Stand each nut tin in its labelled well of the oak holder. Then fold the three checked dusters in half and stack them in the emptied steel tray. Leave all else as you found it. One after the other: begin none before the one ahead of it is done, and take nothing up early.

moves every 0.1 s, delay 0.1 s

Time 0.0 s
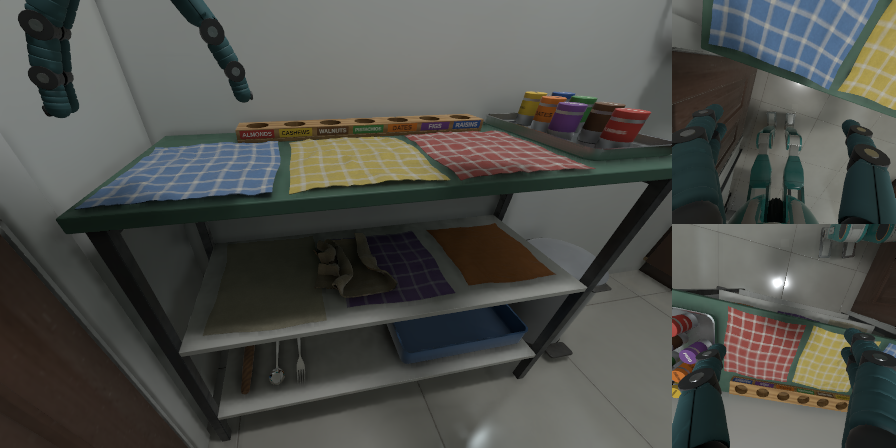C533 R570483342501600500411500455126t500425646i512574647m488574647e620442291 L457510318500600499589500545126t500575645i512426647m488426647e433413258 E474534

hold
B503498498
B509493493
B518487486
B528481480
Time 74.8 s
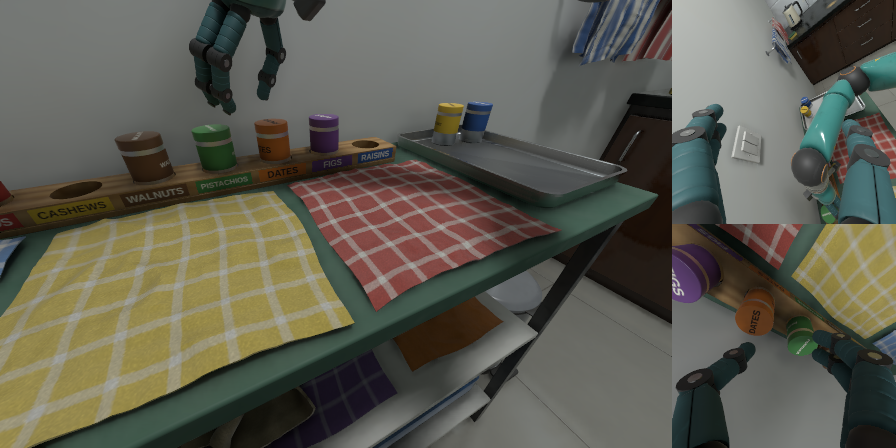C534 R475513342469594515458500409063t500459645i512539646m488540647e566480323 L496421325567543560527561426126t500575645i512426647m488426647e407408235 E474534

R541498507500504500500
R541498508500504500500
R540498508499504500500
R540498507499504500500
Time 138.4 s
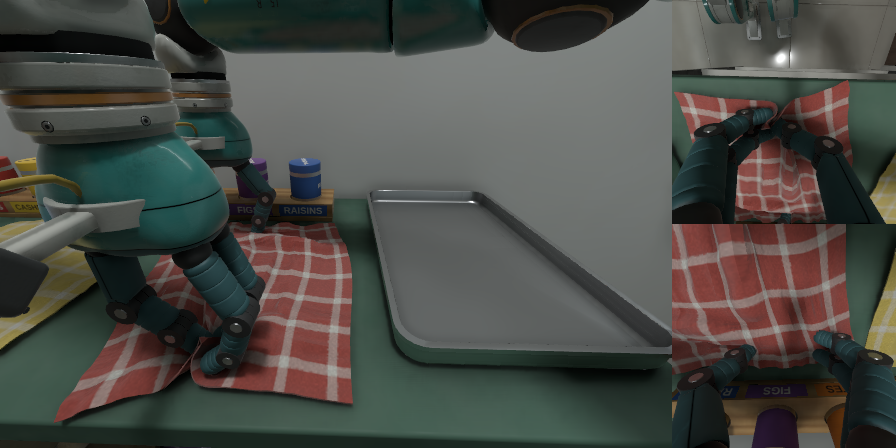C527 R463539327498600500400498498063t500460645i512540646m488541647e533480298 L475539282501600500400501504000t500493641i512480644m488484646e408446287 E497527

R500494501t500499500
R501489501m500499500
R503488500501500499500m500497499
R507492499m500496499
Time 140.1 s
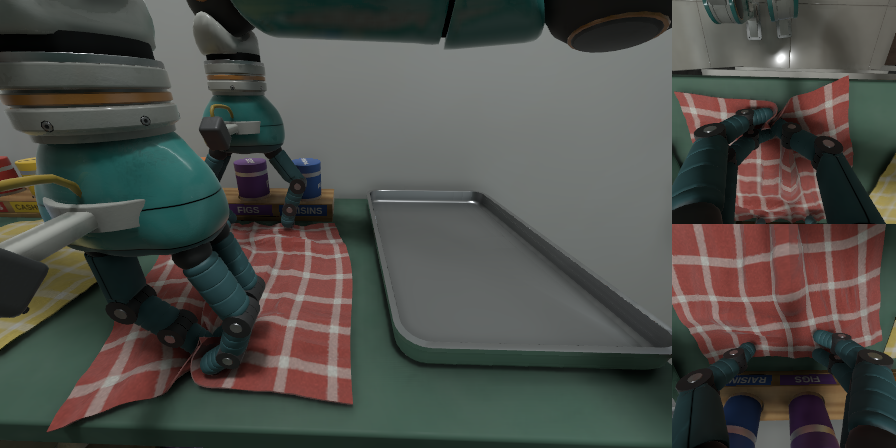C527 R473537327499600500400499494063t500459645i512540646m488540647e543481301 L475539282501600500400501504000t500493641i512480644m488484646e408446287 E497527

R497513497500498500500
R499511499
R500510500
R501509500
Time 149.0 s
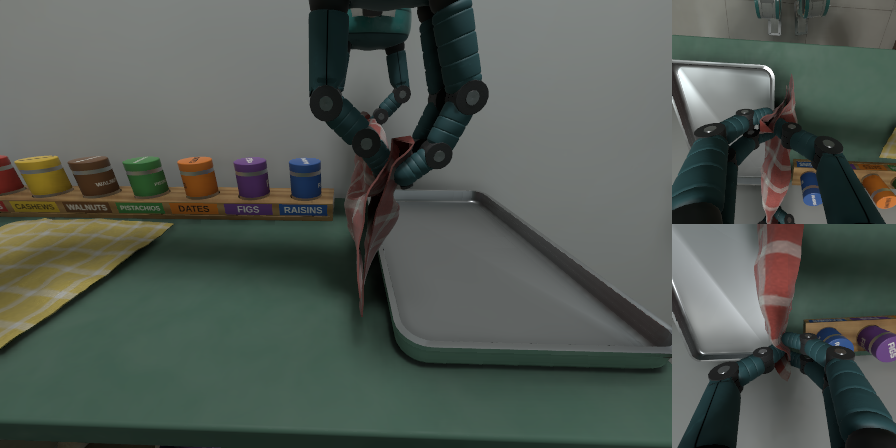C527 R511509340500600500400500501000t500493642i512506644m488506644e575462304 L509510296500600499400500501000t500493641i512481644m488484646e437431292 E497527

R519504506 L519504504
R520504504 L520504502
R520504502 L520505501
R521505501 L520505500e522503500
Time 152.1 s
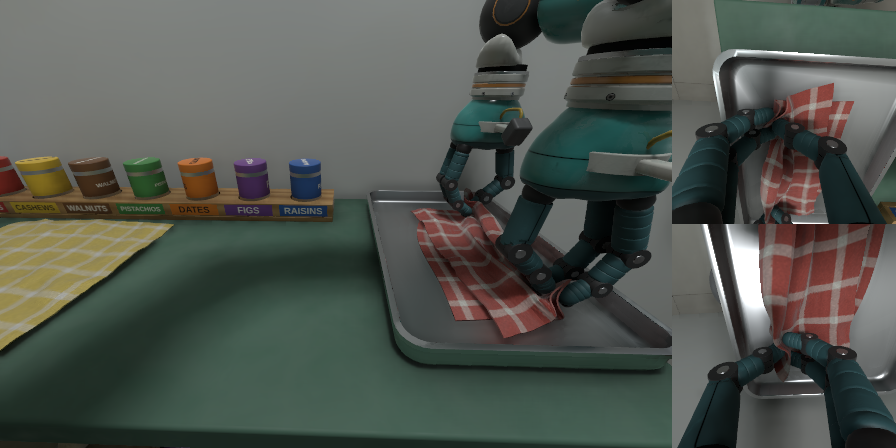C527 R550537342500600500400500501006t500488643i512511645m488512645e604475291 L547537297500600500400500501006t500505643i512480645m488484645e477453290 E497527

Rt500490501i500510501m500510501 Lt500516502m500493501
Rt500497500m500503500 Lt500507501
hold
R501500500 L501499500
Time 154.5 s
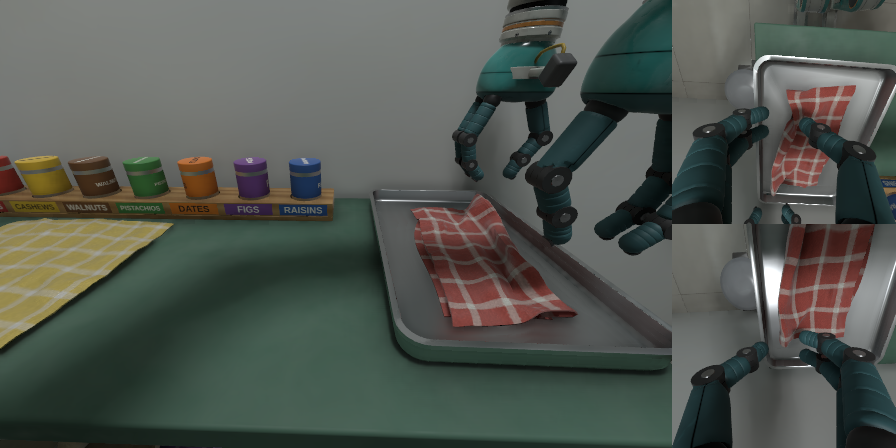C527 R555522342500600500400500501034t500474645i512525647m488525647e608467290 L552522297500600500400500501033t500526646i512476647m488475647e480446287 E497527

hold
hold
R498502500500501501500 L497500499
R496505500500501503500 L494499498
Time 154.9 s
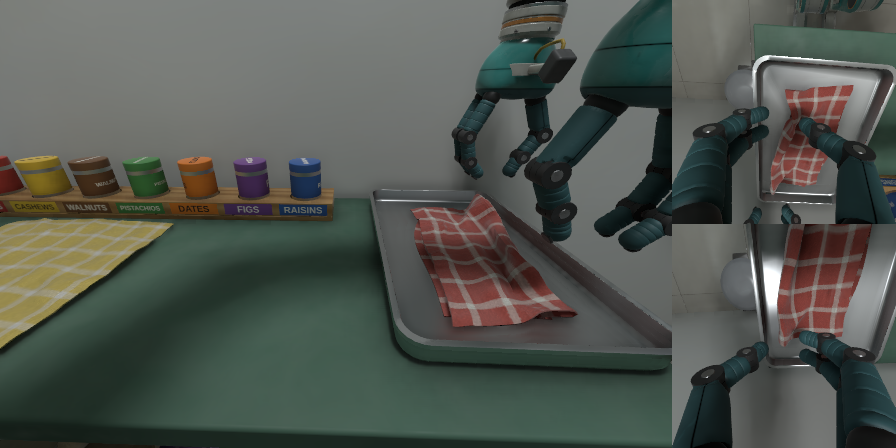C527 R555522342499600500400499502034t500474645i512525647m488525647e608468290 L551522296500600500400500501033t500526646i512476647m488475647e479445288 E497527

R493508500501500504500 L490498497
R491510500501500505500 L488498494
R490512500500500507500 L486497493
R490512500500500507500 L485497493
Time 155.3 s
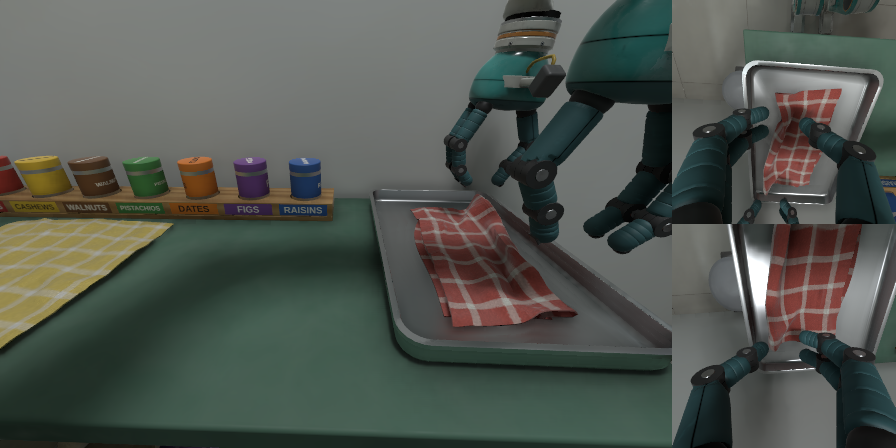C527 R551526342491600500400491502034t500474645i512525647m488525647e609471289 L546521294500600500400500501033t500526646i512476647m488475647e474443289 E497527

R492513499501500506500 L484497494
R495514499501500505500 L484498494e486491503
R500516498 L484498493500501501500
R504515497500500501500 L484497493
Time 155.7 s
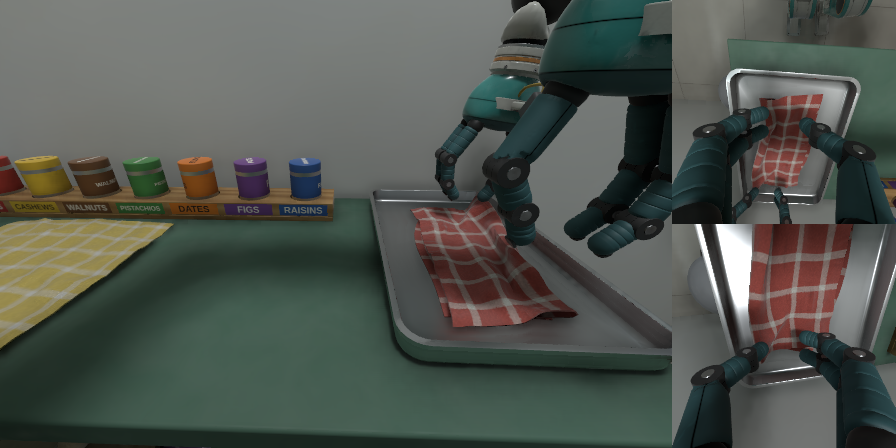C527 R549532341485599501401485502034t500474645i512525647m488525647e610474287 L540520291500600500400500502033t500526646i512476647m488475647e468440291 E497527

R504512492 L484497494500500500500
R503507488 L485497493
R501504484 L484498493
R499501481 L484499494
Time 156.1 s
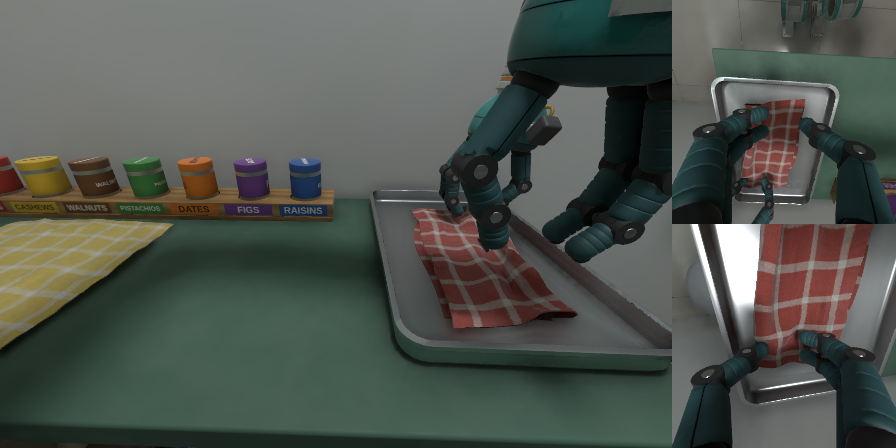C527 R550536336484599501401484502033t500474645i512525647m488525647e613476284 L533519288500600500400500502033t500526646i512476647m488475647e461437292 E497527

R498501480 L484500494
R498500481 L484500494e488492500
R496500481 L484499494e488493500
R496500481 L483499494e487494500
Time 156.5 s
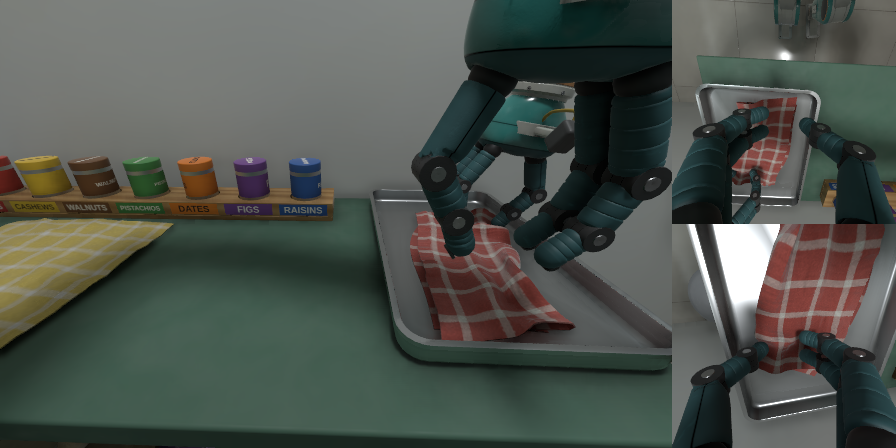C527 R549536328484599501401484502033t500474645i512525647m488525647e617475281 L526518286500600500400500502033t500526646i512476647m488475647e455435292 E497527

R495499482 L483499494e485497501
R495498484 L484499495e486498501
R497495487 L484500494e487496500
R498489492 L484499494
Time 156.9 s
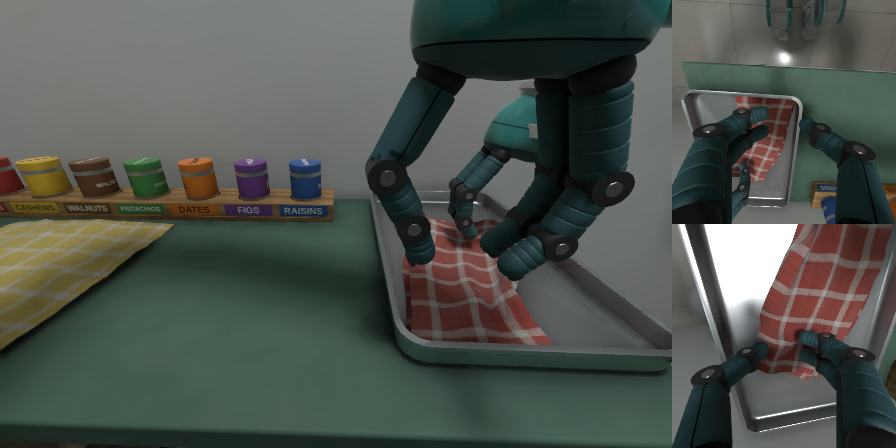C527 R548535321484599500401484502033t500474645i512525647m488525647e619475279 L518519283500600500400500502033t500526646i512476647m488475647e449433292 E497527

R499483497 L484498494
R499482499 L484500494
R500482500 L485500495
R500484499 L487499495
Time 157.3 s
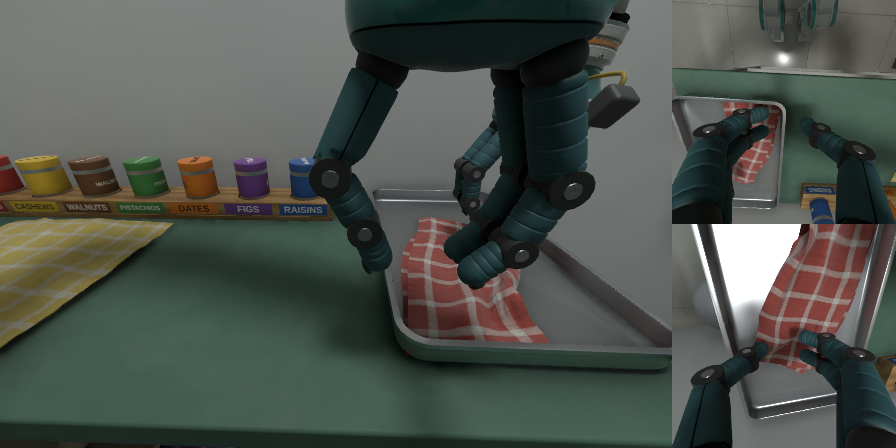C527 R547527320485599501401485502033t500474645i512525647m488525647e619471280 L512518281500600500400500502033t500526646i512476647m488475647e443431292 E497527

R500488500 L490500496
R500493500 L494500498
R500497500 L497500499
hold
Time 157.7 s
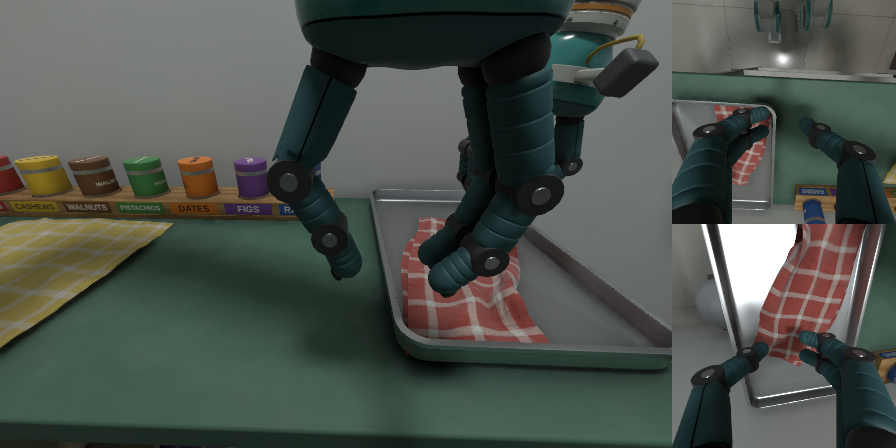C527 R547524320484599500401484502033t500474645i512525647m488525647e619469280 L509517279500600500400500502033t500526646i512476647m488475647e440431292 E497527

hold
hold
R499502501500501499500t500492500i500508500m500508500
R498504503500501498500
R496507505500502497500i500507500
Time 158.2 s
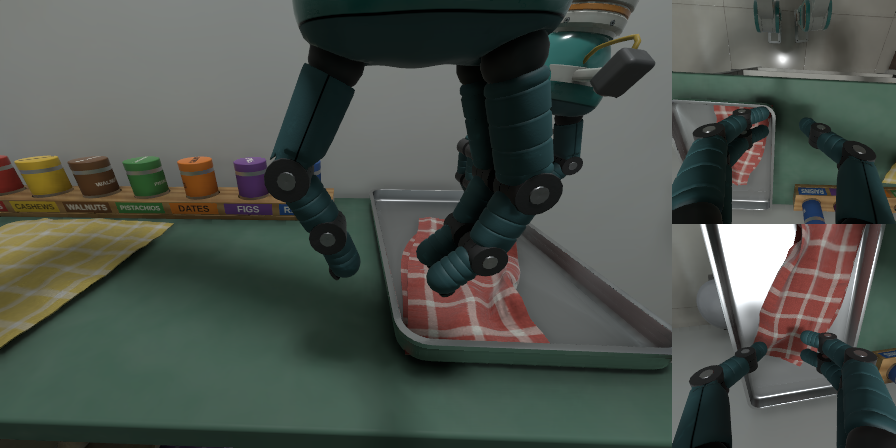C527 R547525320486599501401486503044t500469645i512530647m488530647e618470281 L509517279500600500400500502033t500526646i512476647m488475647e440431292 E497527

R495509506500502495500t500497500
R495510507500503494500
R494511507499503494500
R494511506499503494500
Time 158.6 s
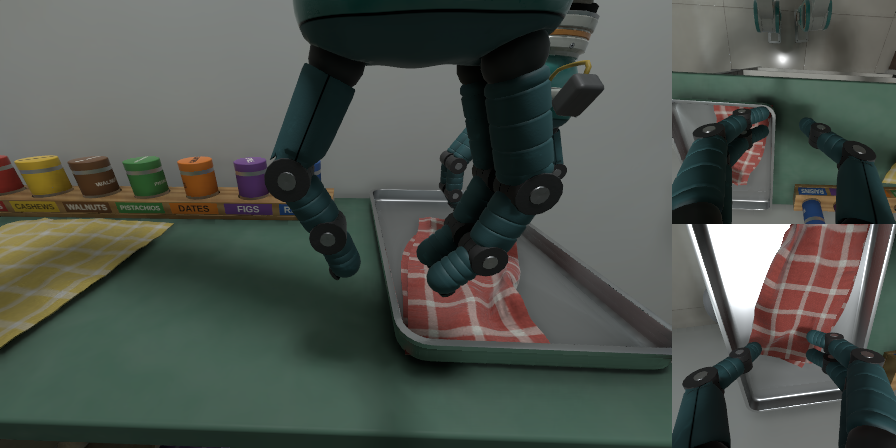C527 R545529323494600500400494507049t500466645i512533647m488533647e613472286 L509517279500600500400500502033t500526646i512476647m488475647e440431292 E497527

R495512506500502495500
R498514504
R500514501
R500511500
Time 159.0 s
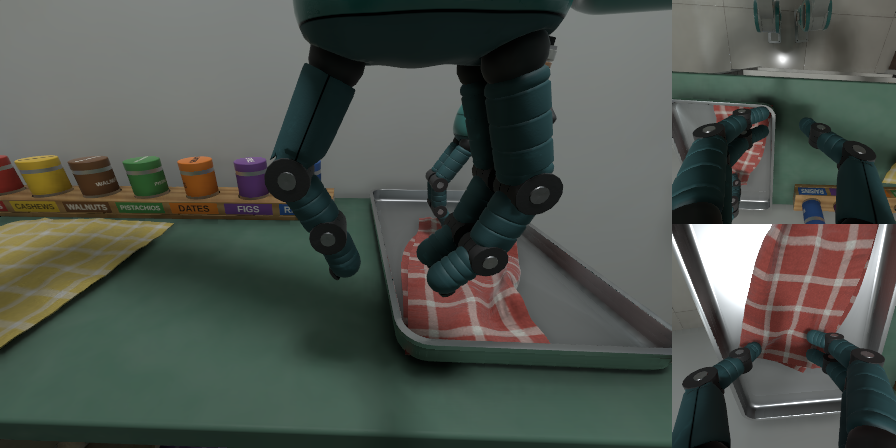C527 R544535325498600500400498509050t500466645i512533647m488533647e609475288 L509517279500600500400500502033t500526646i512476647m488475647e440431292 E497527

R500507500e499500500
hold
hold
R500501500
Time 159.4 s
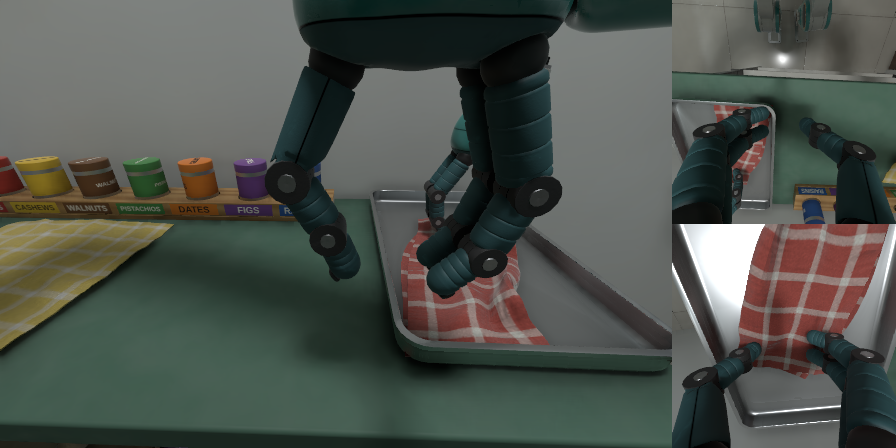C527 R544537325498600500400498509050t500466645i512533647m488533647e609476288 L509518279500600500400500502033t500526646i512476647m488475647e440431292 E497527

hold
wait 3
R500501500
R500502500
R500502500
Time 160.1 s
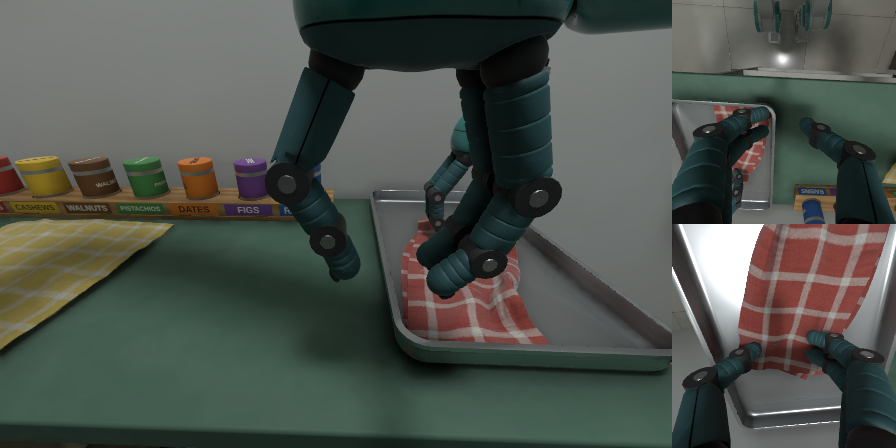C527 R543537325498600500400498509050t500466645i512533647m488533647e609476288 L509518279500600500400500502033t500526646i512476647m488475647e440431292 E497527

R500502500
R500502500
R500502500
R500502500
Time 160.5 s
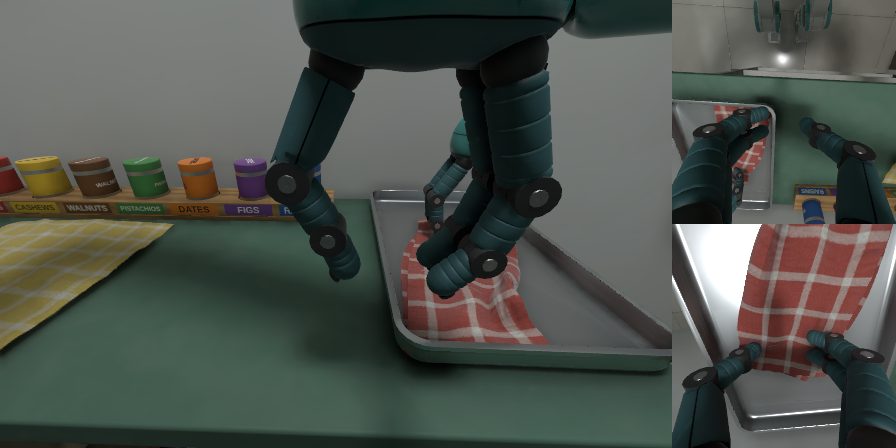C527 R543538325498600500400498509050t500466645i512533647m488533647e609476288 L509518279500600500400500502033t500526646i512476647m488475647e440431292 E497527

hold
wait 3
R499501503
R499501506
R498501508500498500500
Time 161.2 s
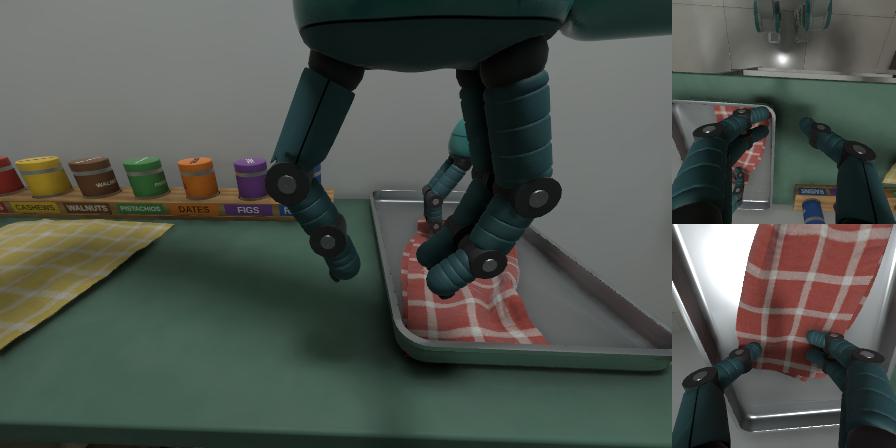C527 R543538326498600500400498508049t500466645i512533647m488533646e608476288 L509518279500600500400500502033t500526646i512476647m488475647e440431292 E497527

R498501508500496500500m500501500
R498501507500495500500
R499501507500494500500t500499501
R499501507500494500500i500501500
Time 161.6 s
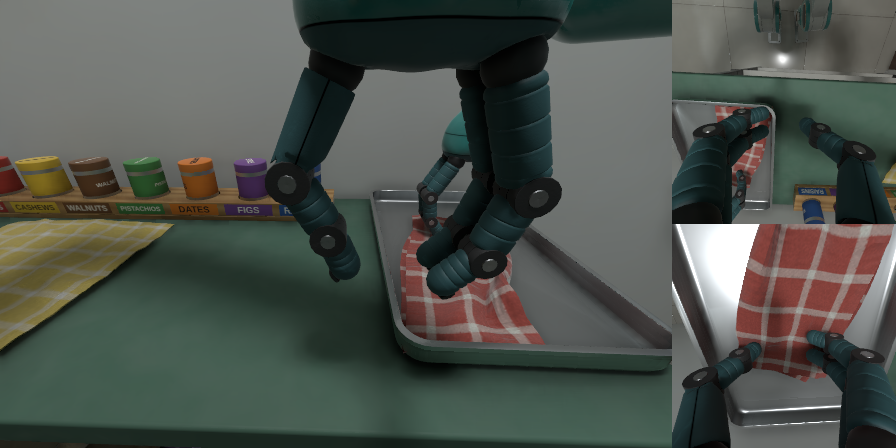C527 R542538329498600500400498501050t500466645i512533647m488533646e606477289 L509518279500600500400500502033t500526646i512476647m488475647e440431292 E497527

R498502507500495500500
R498502507500495500500
R498502508500494500500
R498502508500494500500
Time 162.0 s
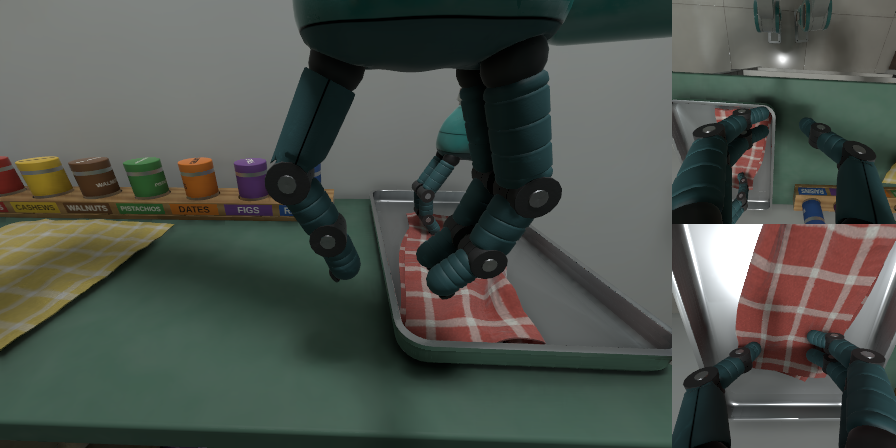C527 R541538332498600500400498493050t500466646i512533647m488533646e604477291 L509518279500600500400500502033t500526646i512476647m488475647e440431292 E497527

R499502507500494500500m500501501
R499502507501494500500
R498502507501494500500t500500499
R498502507500495500500
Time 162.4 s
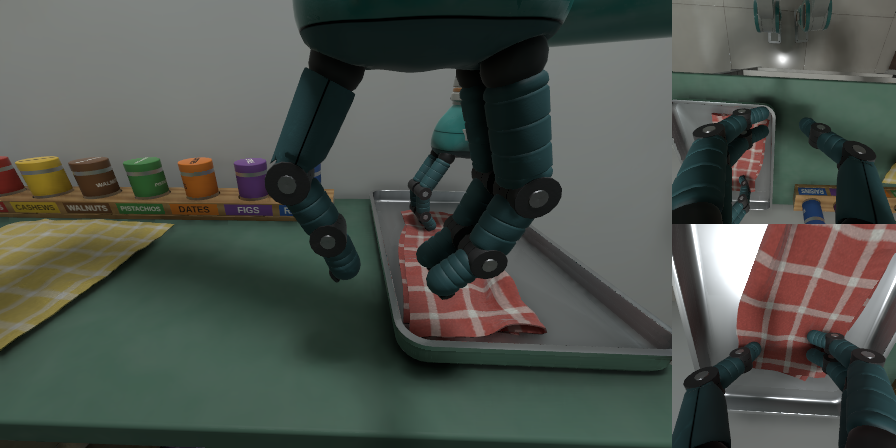C527 R541538336499600501401499484050t500466646i512533647m488533647e602477292 L509518279500600500400500502033t500526646i512476647m488475647e440431292 E497527

R498502507500495500500m500501500
hold
R500501502
hold
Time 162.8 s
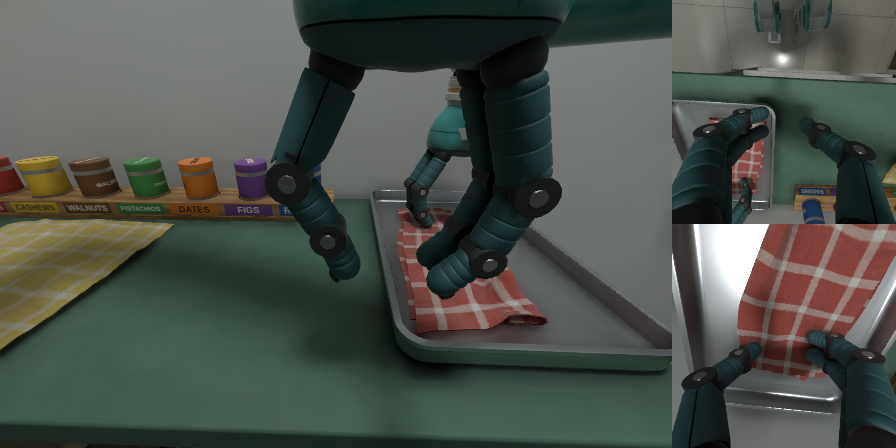C527 R540538337498600501402498480050t500466645i512533647m488533647e601477293 L509518279500600500400500502033t500526646i512476647m488475647e440431292 E497527

hold
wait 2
R501501500500498500500
R501502501500496500500
R501502501500495499500i500499500
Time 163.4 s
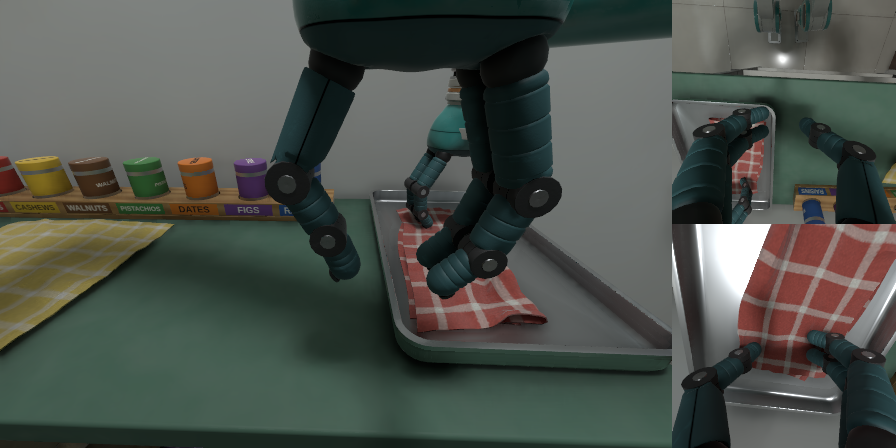C527 R540538338498600501403498476050t500466645i512534647m488533647e601477293 L509518279500600500400500502033t500526646i512476647m488475647e440431292 E497527

R502501500500495499500i500499500
R502502500500496500500t500500501
R502502501500496500500
R502501501500495499500
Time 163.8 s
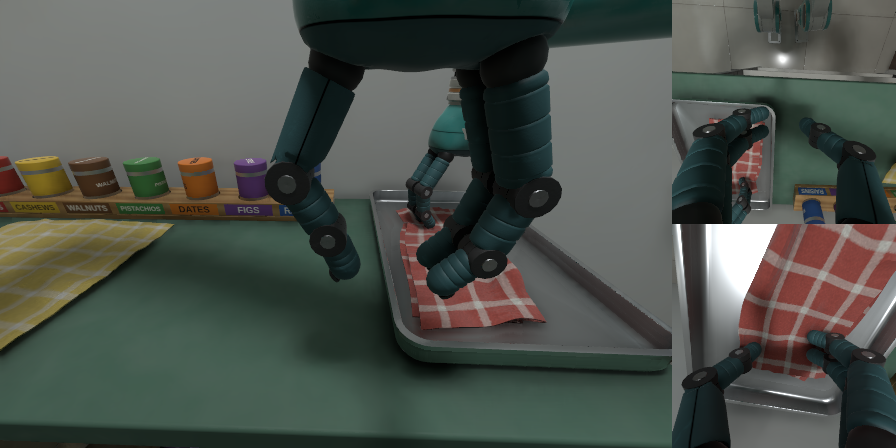C527 R541538338498600501405498470050t500466645i512533646m488533647e601476293 L509518279500600500400500502033t500526646i512476647m488475647e440431292 E497527

R502501501500495499500
Rt500499500
hold
hold
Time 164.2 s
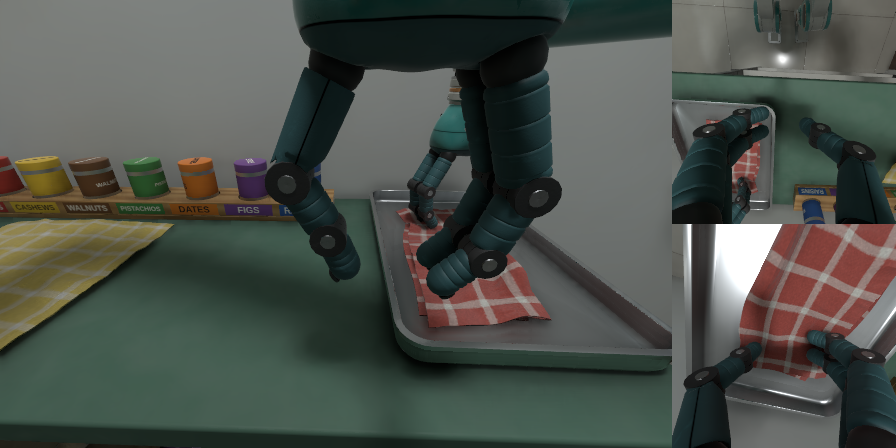C527 R541538338498600501406499466050t500466646i512533646m488533647e601476293 L509518279500600500400500502033t500526646i512476647m488475647e440431292 E497527

R501496500 L497500500
R501489500 L492499501
R499479500 L487499501
R498472499m500499500 L483498501500499500500
R494470499500501500500 L480498502
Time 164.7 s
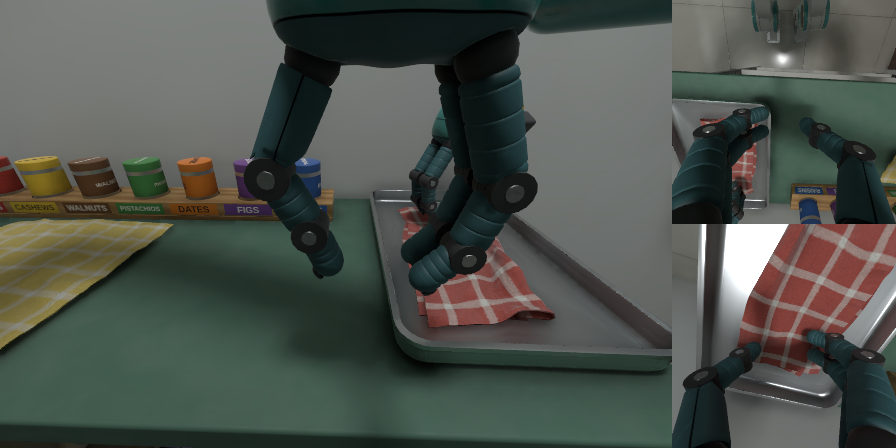C527 R541532338499600501406499466050t500466646i512533647m488534647e602472293 L504517279500600500400500501033t500526646i512476647m488475647e435431291 E497527

R489472498499502500500 L479498502500499500500
R482476496499504500500 L479498501
R476480494499507500500 L479498501
R473482493500508499500 L479498501500499500500e479497494
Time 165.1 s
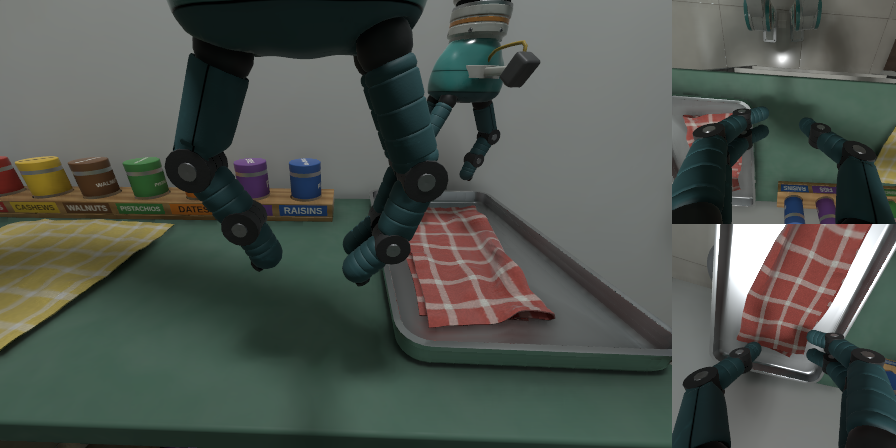C527 R535520337499600500404499470050t500466646i512533647m488533647e597468296 L495516280500600500400500500033t500526646i512476647m488475647e425430289 E497527

R472483493500507499500e489494505 L479498501e480495492
R473484494500506500500 L481498502500499500500
R477487494499506499500 L483499501
R482488497499505500500 L488498501
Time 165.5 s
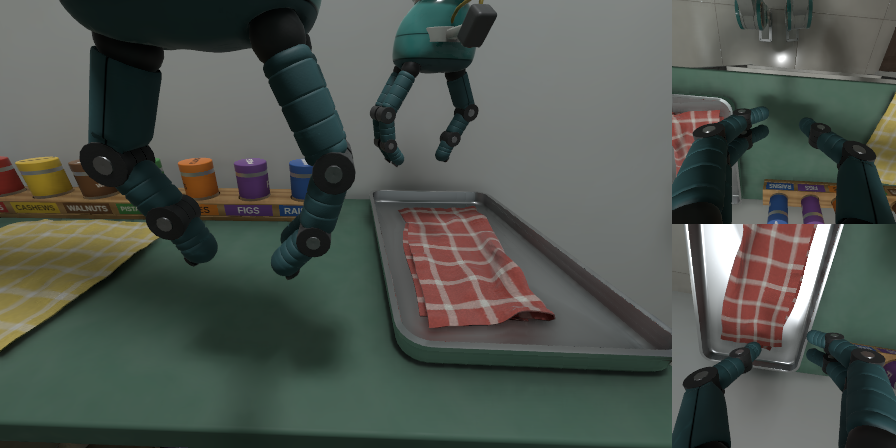C527 R524513334500600500402500481050t500466646i512533647m488533647e588465300 L487516281500600500400500499033t500526646i512476647m488475647e416429286 E497527

R489494497 L492500500
R495498499500501500500
hold
R500500500
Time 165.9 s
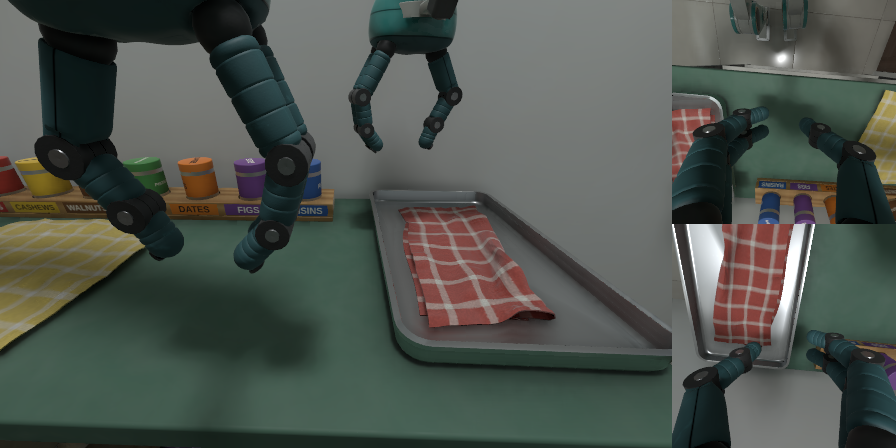C527 R520511333500600500401500484050t500466646i512533647m488533647e586464301 L484515281500600500400500499033t500526646i512476647m488475647e414429285 E497527

hold
hold
B501503501
B502508504
B502514507
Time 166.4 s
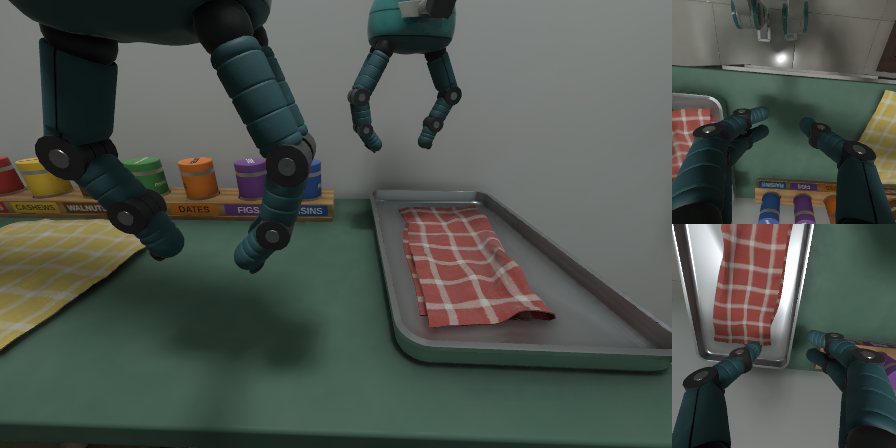C527 R519510333500600500401500484050t500466646i512533647m488533647e584464302 L483515281500600500400500498033t500526646i512476647m488475647e412429285 E497527

B503520510
L498500500 B504525513
B505529515
B506532516
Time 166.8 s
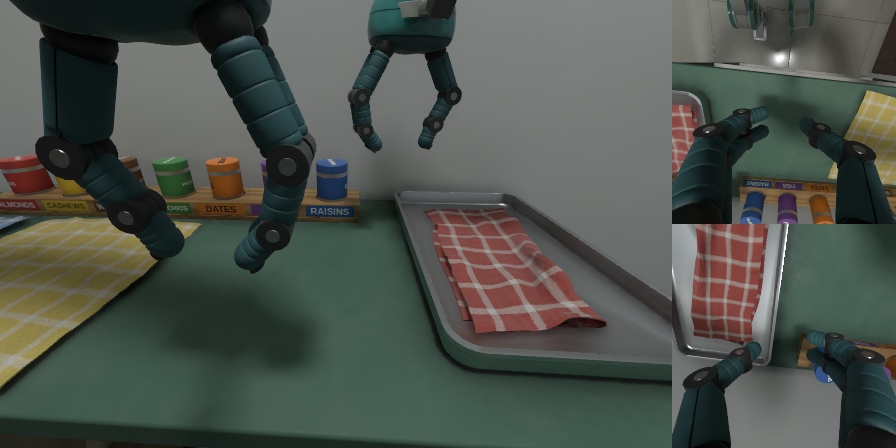C527 R513514333500600500401500484050t500466646i512533647m488533647e577467302 L477518281500600500400500499033t500526646i512476647m488475647e405432285 E497527

B506534517
B506535517
B506535517
B506534517
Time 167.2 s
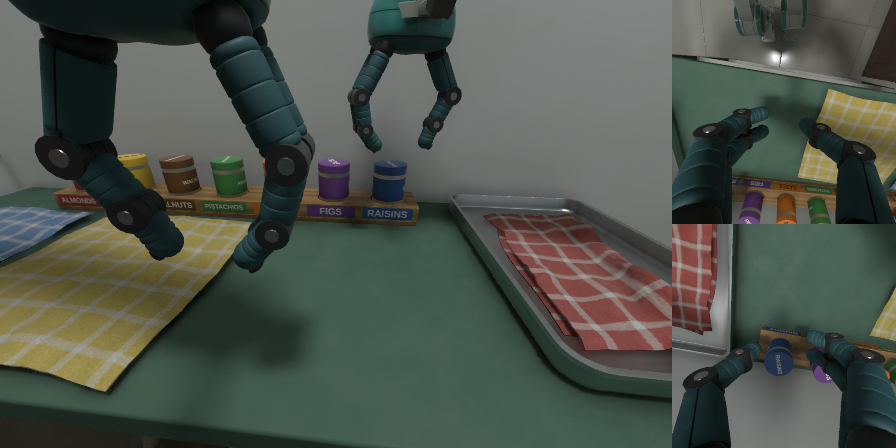C527 R509512333500600500401500484050t500466646i512533647m488533647e575466302 L473517281500600500400500498033t500526646i512476647m488475647e404431285 E497527

B506532517
B505530515
B504526513
B503521510
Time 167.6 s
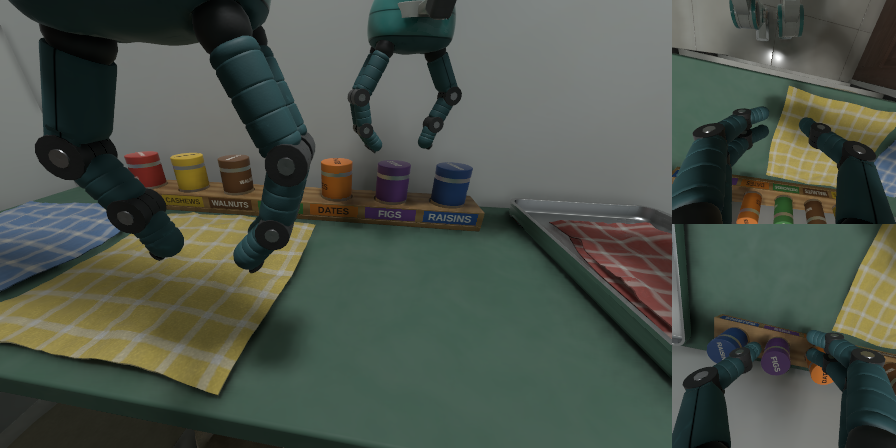C526 R515512334500600500401500485050t500466646i512533647m488533647e580466302 L479517283500600500400500499033t500526646i512476647m488475647e408431287 E497527

B503516508
B502510505
hold
hold
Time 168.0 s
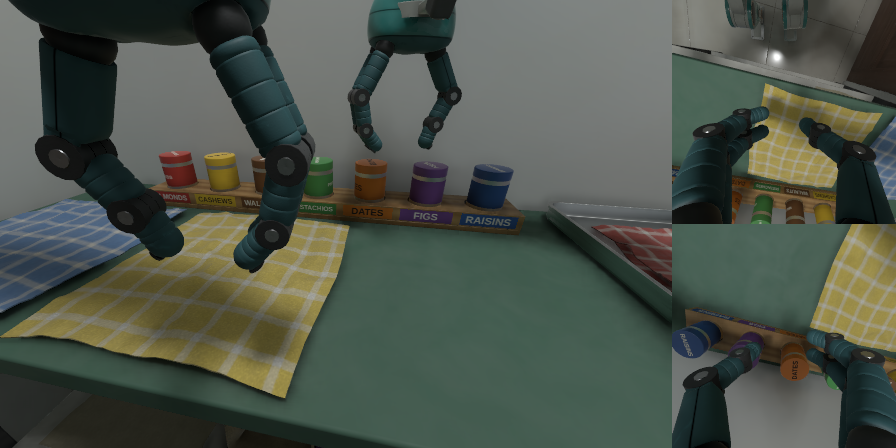C527 R522511331500600500401500486050t500466646i512533647m488533647e588465298 L486516280500600500400500501033t500526646i512476647m488475647e416430285 E497527

hold
hold
hold
R494501500500501500500t500497500i500503500m500503500 L497501501t500503500i500497500m500497500
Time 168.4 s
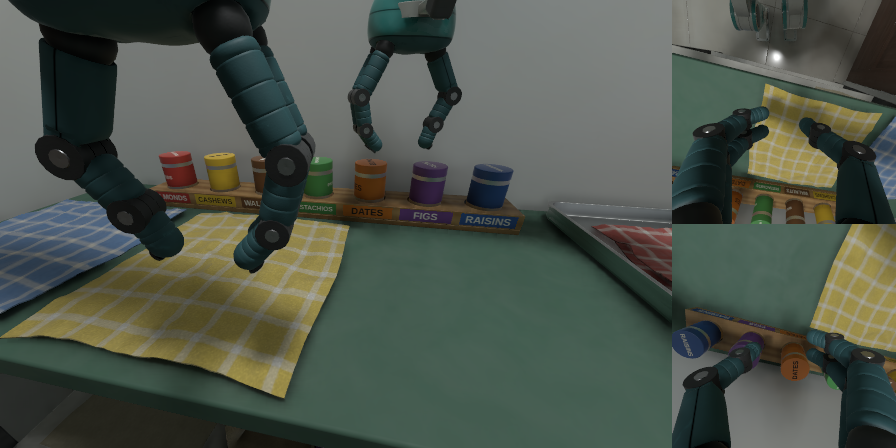C527 R523511331500600500401500486050t500466646i512533647m488533647e589465298 L486516280500600500400500501033t500526646i512476647m488475647e417430285 E497527

R489501500t500493500i500507500m500507500 L496502502500501500500t500511500i500488500m500489500
R481501500500502500500 L493503503500502500500t500515500i500485500m500485500
R474502499500503500500 L490504503500503500500
R470503499500504500500 L488505504500503500500
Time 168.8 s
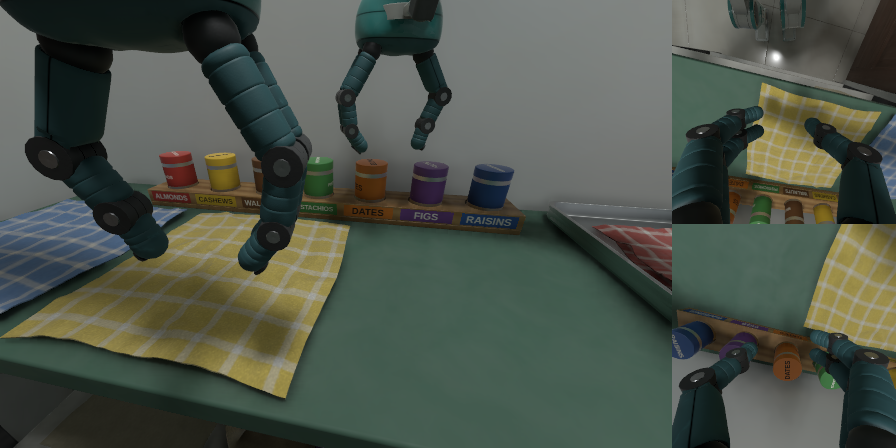C527 R517512331500600499401500489062t500460646i512538647m488539647e582466300 L484517281500600500400500503056t500537646i512464647m488465647e414431284 E497527

R469503500500504500500 L487506504500504500500
R469503500501503501500 L487506504500504499500
R469503499501503501500 L488506505500503499500
R469503499500504500500 L488505505500503500500
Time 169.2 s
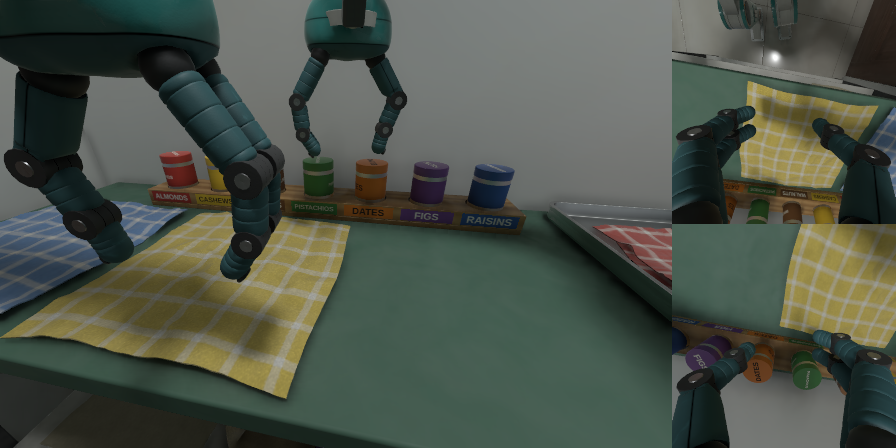C527 R504513331499600500400499494063t500459646i512539646m488540647e570466302 L478520283501600500400501508064t500541646i512461647m488460647e408434282 E497527

R469503500500504500500 L488505505500503500500
R470504500500504501500 L488505505500503500500
R471506500500504501500 L488505505500503500500
R473510501 L488505504500504500500
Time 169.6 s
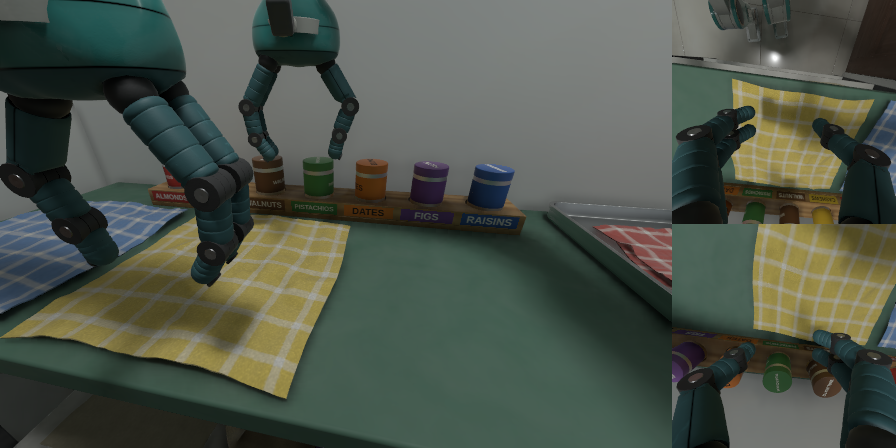C527 R490515331499600500400499501063t500459646i512539646m488540647e557466302 L473522285501600500401501513064t500541646i512461647m488460647e403436280 E497527

R476515501 L488505504500503500500
R480518502 L489505504500503500500
R483518502 L491504504500503500500
R488514502 L493503503
